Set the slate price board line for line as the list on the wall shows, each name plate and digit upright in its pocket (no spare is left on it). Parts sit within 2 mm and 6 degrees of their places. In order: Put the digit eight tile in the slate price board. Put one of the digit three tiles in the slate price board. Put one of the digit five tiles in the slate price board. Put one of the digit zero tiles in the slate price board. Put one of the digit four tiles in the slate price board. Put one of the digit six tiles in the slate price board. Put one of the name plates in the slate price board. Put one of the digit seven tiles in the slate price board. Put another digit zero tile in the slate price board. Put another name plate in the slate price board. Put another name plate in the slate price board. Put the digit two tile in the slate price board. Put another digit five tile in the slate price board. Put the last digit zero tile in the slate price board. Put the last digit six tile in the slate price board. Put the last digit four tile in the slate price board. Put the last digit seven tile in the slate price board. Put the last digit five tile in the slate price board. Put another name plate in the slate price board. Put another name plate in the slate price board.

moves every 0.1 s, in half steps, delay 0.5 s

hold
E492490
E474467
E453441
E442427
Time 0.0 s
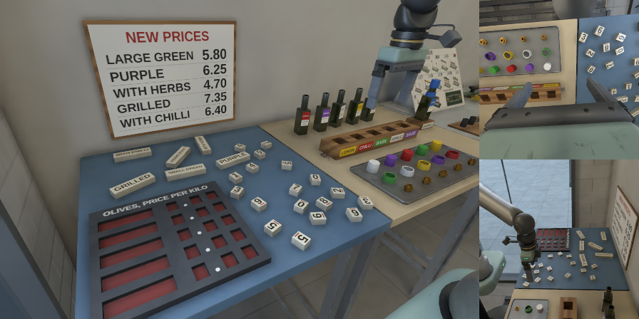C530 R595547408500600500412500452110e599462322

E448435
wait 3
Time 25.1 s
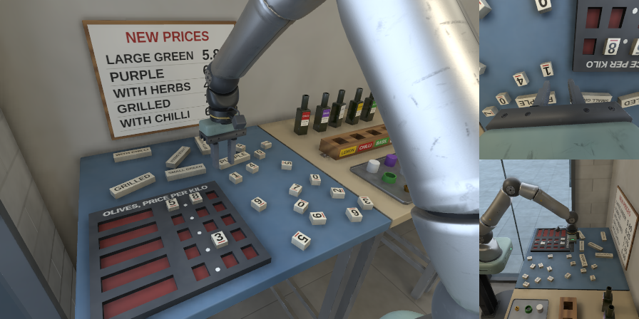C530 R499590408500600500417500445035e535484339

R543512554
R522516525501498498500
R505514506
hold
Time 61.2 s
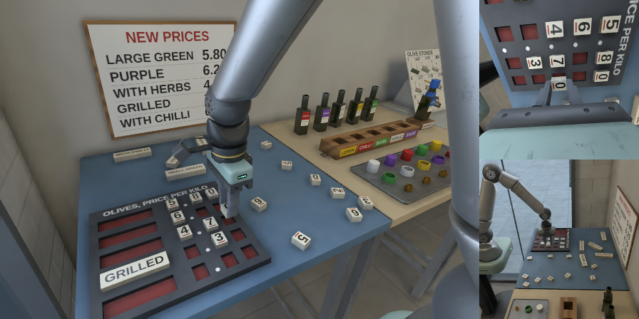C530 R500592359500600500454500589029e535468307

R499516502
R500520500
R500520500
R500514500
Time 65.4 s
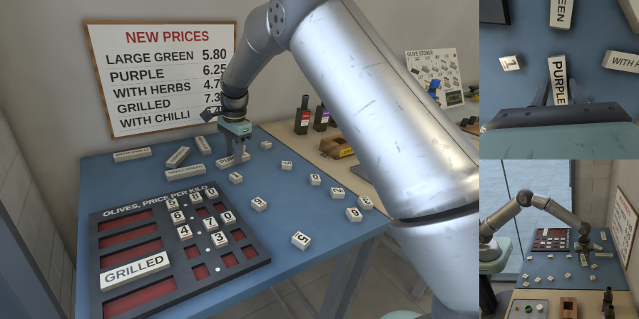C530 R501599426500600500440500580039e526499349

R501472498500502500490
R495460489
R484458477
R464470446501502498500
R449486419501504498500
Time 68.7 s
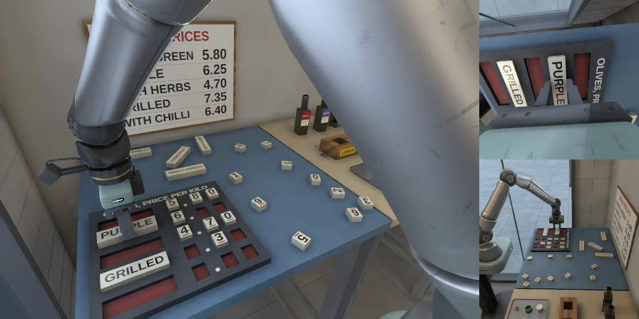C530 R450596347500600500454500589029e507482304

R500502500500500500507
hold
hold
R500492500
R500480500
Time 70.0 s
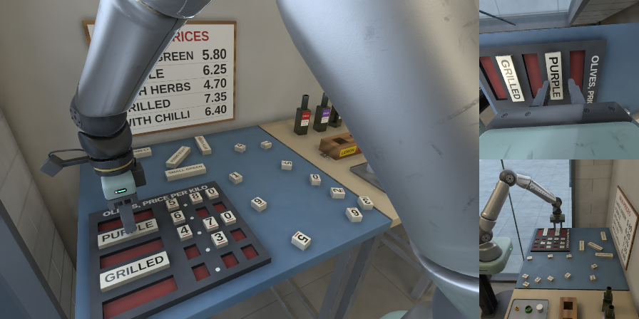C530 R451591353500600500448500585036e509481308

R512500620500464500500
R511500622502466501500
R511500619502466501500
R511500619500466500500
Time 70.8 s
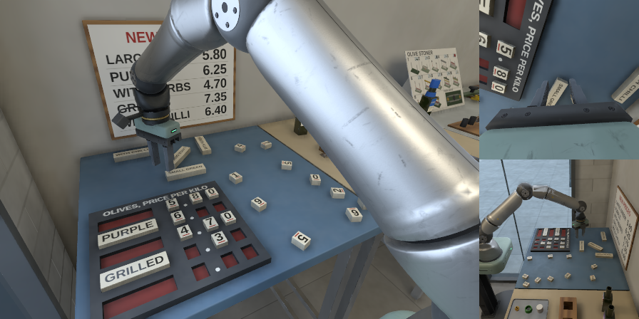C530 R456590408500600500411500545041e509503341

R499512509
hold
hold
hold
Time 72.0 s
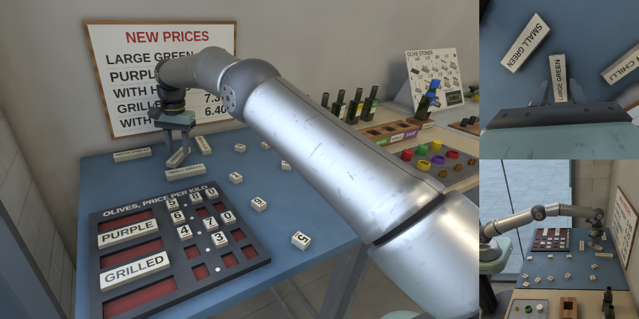C530 R458597429500600500403500525041e509527356

hold
R500498500
R500484500
R498470499500498500490
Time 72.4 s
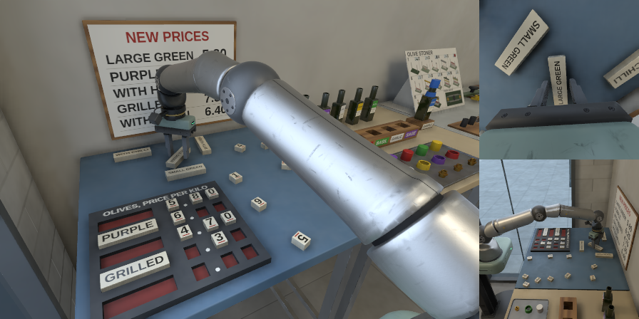C530 R458599429500600500403500525029e509528356

R497458486500488500500
R494458469500472500500
R489468442500446500500
R486488415500422500500
R483496401500412500500
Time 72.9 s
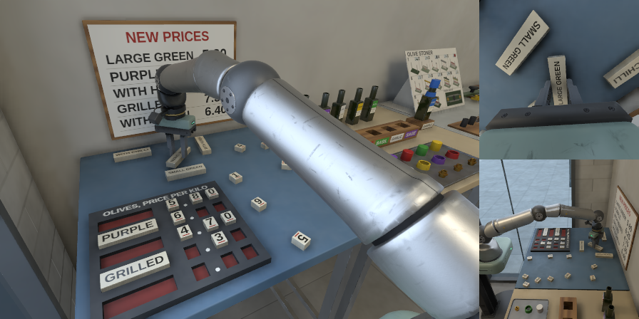C530 R458596429500600500403500524029e509527356

R481498400500410500500
R481500400498408499500
R483498401498408499500e520452470
R483498401500408500500e521456473
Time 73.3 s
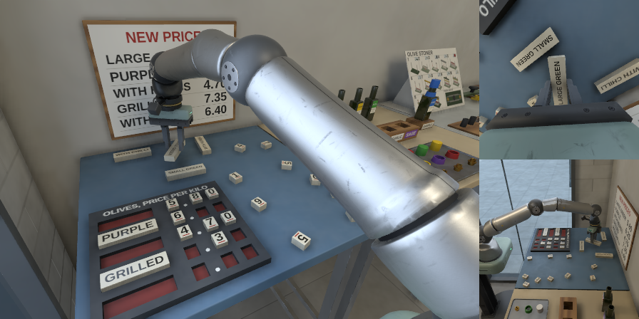C530 R456590417500600500401500485029e511510348

R483500401500408500500
R481500400498408499500
R480500402498408499500
R482500403500412500500
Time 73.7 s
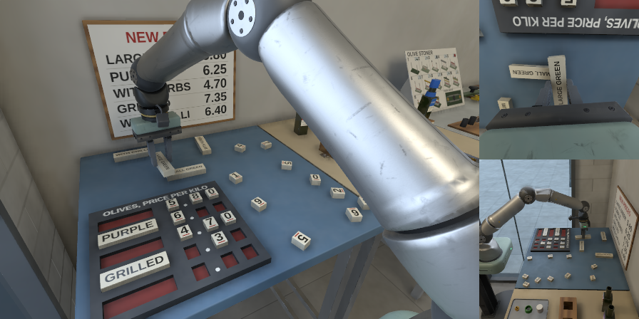C530 R452590395500600500434500425029e514496339

R484500409500418500500
R488502436498440499500
R493506464498464499500
R497512483500484500500
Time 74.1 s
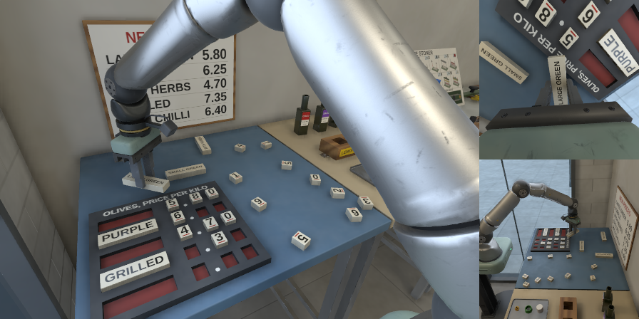C530 R448590376500600500490500400029e517489333

R499514494
R500510500
hold
hold
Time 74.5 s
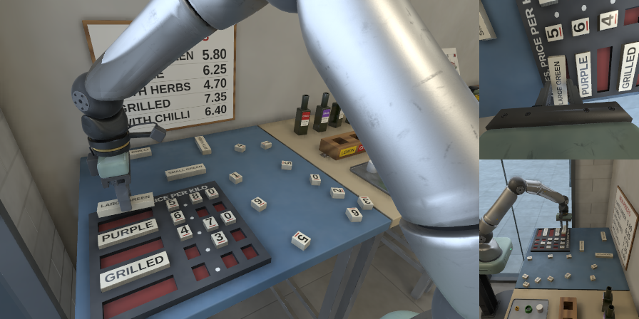C530 R445590358500600500545500411029e518486330

R502508501499500502500
R502516501
R499522502
R499520502
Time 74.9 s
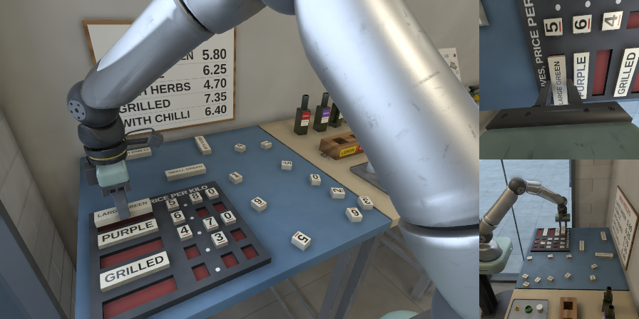C530 R445592357500600500546500411029e518487331

R500514500
R500508500
R500504500
hold
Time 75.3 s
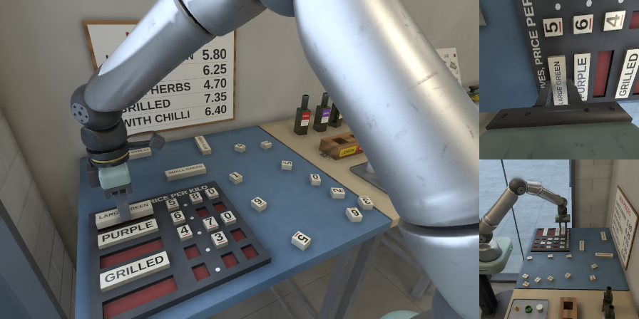C530 R445595358499600500546500411029e517488332

hold
R500502500500500500510
R500502500500500500507
hold
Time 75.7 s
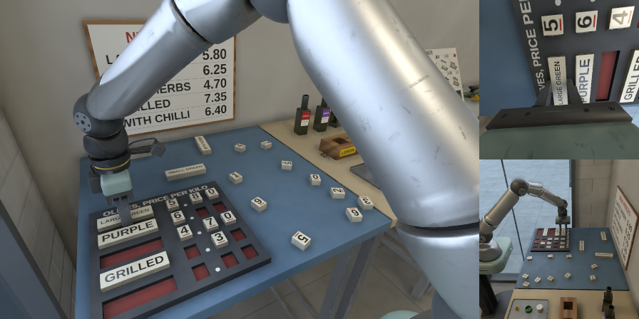C530 R445597358500600500546500411029e516489332

hold
R500492500
R500478500
R517468504500502500500
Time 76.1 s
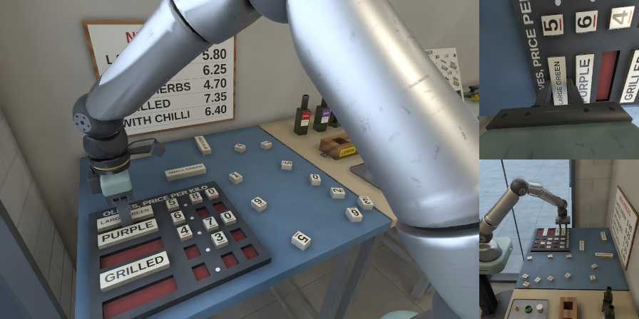C530 R445598358500600500546500411036e516489332

R544466511500504500500
R575472518500508500500
R601486523500512500500
R616496529498514499500
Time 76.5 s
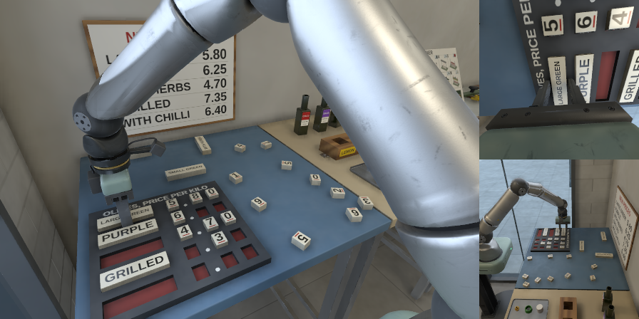C530 R445595358500600500546500411036e517488332

R621500529498516499500
R621500529500516500500
R621500529500514500500
R621500529500514500500
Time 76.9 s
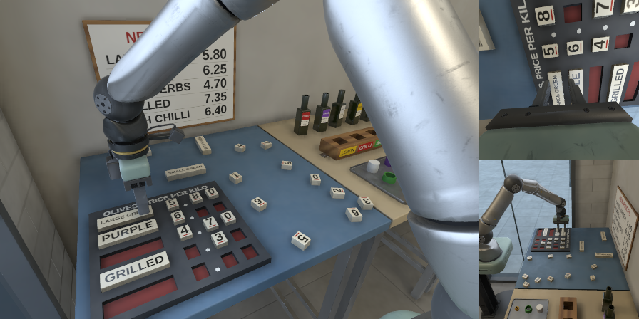C530 R460590361499600501541501409036e528480329

R619500528498514499500
R622500528499514497500
R621500529501514498500
R619500528500514500500
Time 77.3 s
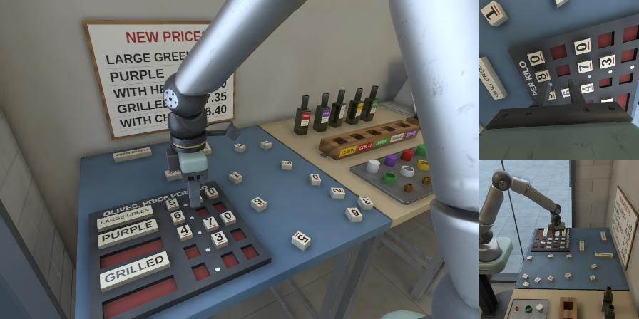C530 R487590368499600500530500405036e542473325

R621500529500514500500
R621500529498516499500
R619500528498516499500
R621500529501514498500
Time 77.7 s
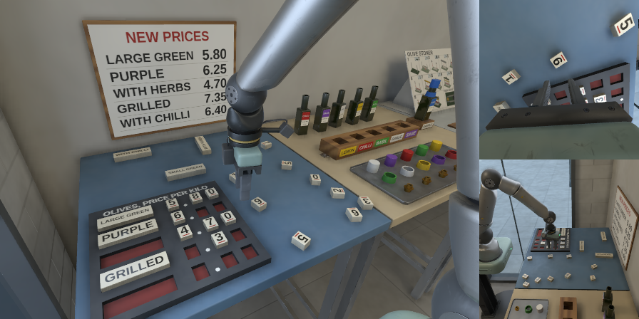C530 R517590375499600500518500402036e553469321

R621500529501514498500
R610502527500514500500
R595508524500512500500
R567512515501508498500
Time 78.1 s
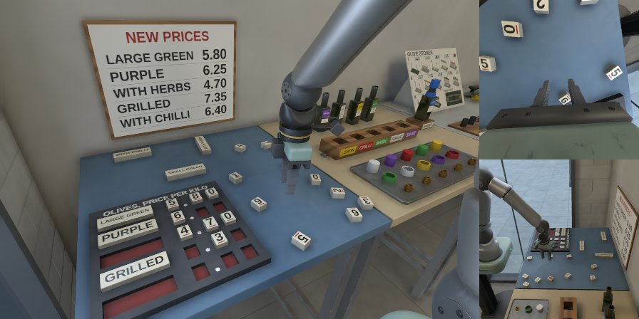C530 R544590381499600500507500400036e562468320

R533516508
R508514503
hold
hold
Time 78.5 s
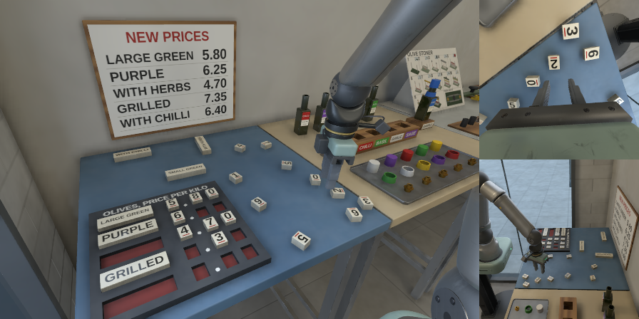C530 R565591386499600500498500400036e570469322

R500500500
hold
R500508500
R498522499
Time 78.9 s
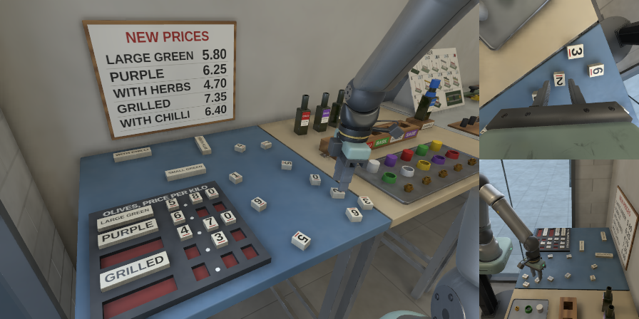C530 R569593387500600500496500400036e572470324

R498528499
R500524500
R500516500
hold
R500502500500500500480
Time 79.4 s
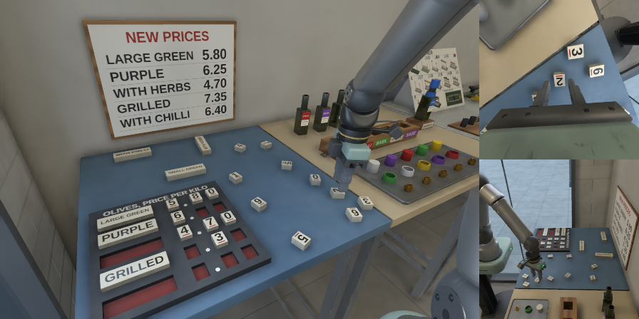C530 R569595387500600500496500400036e572471325

hold
hold
hold
R500492500
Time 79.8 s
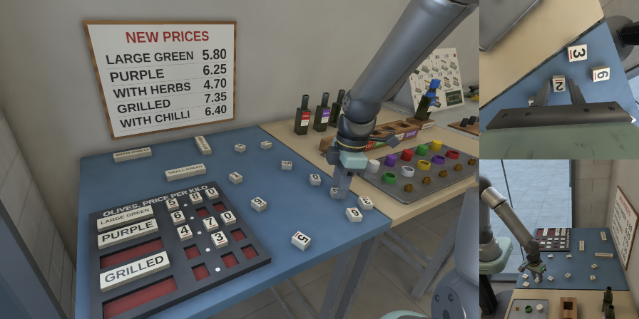C530 R569599387500600500496500400036e572472328

R500478500
R491466499500504500490
R477458494500508500500
R449462487500518500500
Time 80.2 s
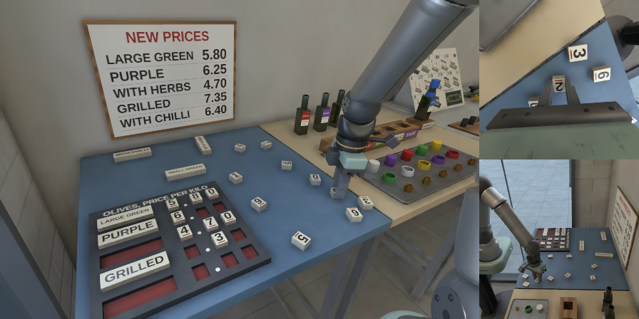C530 R569599387500600500496500400023e572472328

R415478476500532500500
R391494471498538499500
R385498470499540502500
R383500469499542502500
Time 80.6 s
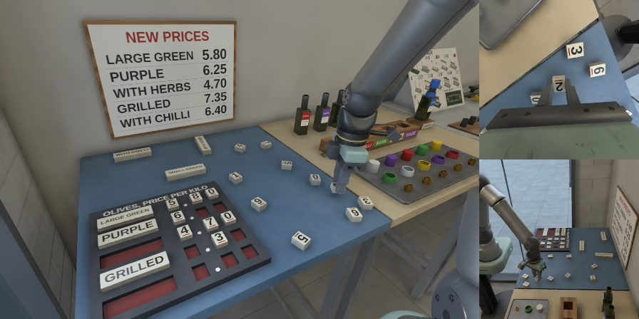C530 R565591386500600500491500400023e570469323

R382500467499544502500
R381500469500544500500
R383500469500542500500
R385500470499542502500
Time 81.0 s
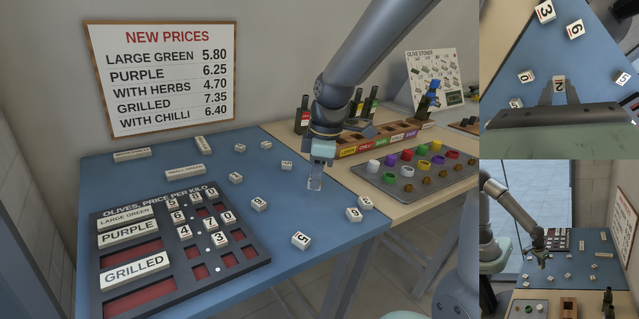C530 R542590380500600500463500407023e561467319

R384500471499544502500
R384500471500542500500
R388500469500540500500
R408502476502534501500
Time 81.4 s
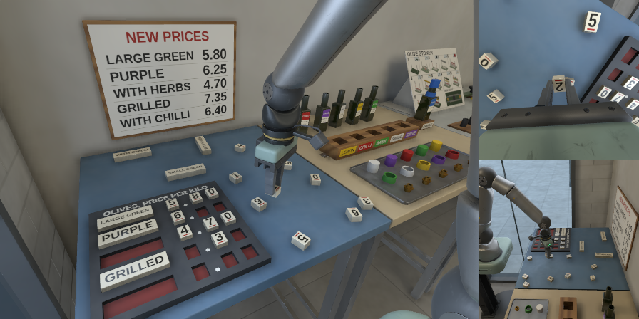C530 R519590374501600500438500421023e551468318

R442506485502522501500
R473510494499512502500
R489512498
R498512499
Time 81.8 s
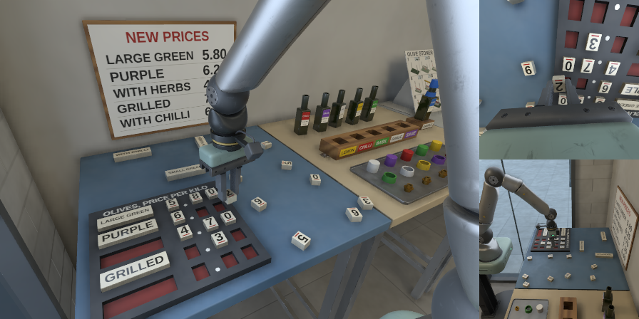C530 R491590366501600500415500447023e539470318

hold
hold
hold
R500508500
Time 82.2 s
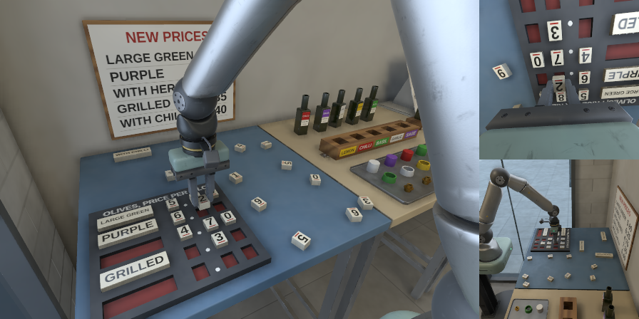C530 R485592365500600500411500454023e534472319

R500516500
R500522500
R500520500
R500514500
R500508500
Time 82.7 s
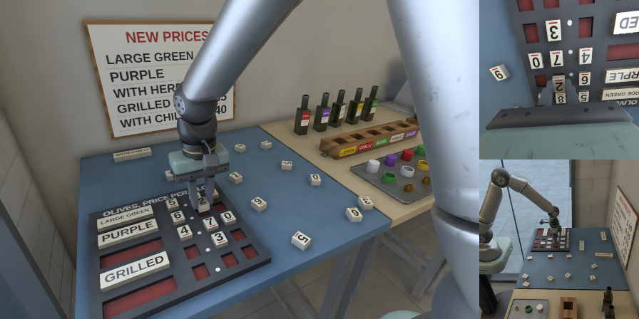C530 R485593365500600500411500454023e534473320

R500504500
hold
hold
R500500500500500500510
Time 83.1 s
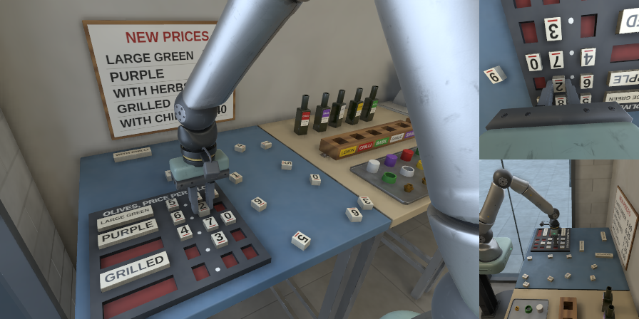C530 R485597365500600500411500454023e532474322

R500500500500500500507
hold
hold
R500494500
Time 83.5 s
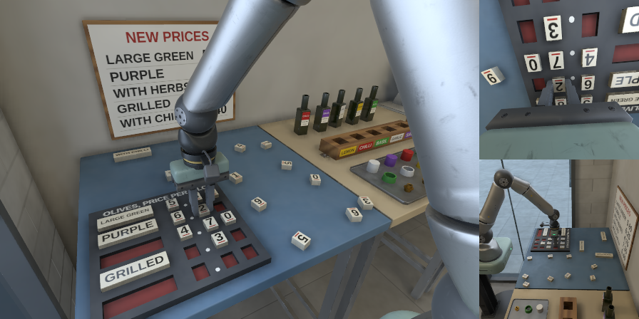C530 R485598365500600500411500454023e532475322

R500482500
R509470508500502500500
R525464524500508500500
R548470547500516500511
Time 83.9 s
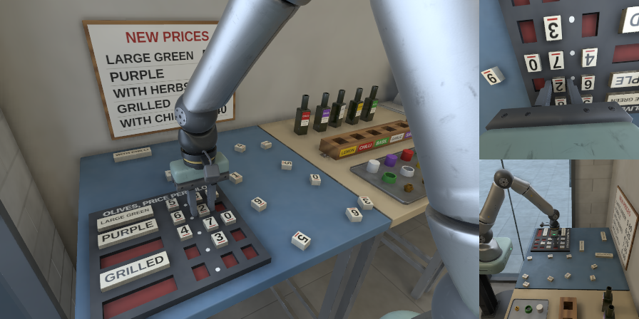C530 R485598365500600500411500454030e532475322

R567486568500522500500
R579496579500526500500e531504529
R583500581500528500500
R584500582500528500500
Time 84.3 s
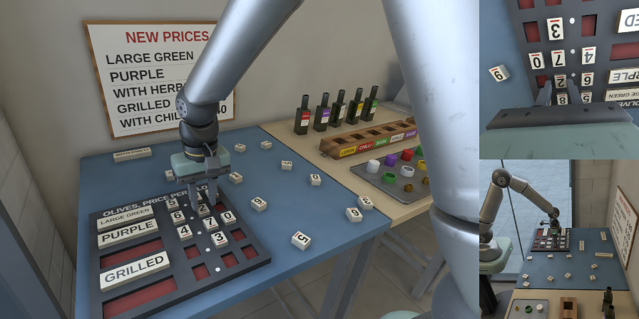C530 R487592367500600500410500457030e535472320

R583502581501528498500
R583500581501528498500
R582500583500528500500
R583500584500528500500
